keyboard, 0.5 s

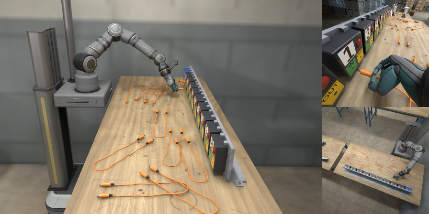R 116 525 1468, 58 80 17, -5 24 -97, 0, tips 14 28 90, 17 43 91, 6 36 57. Base. Camera 1422, 1 40 92, 100 -3 0

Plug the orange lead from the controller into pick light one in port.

> d15 f1 s1 i1 j3
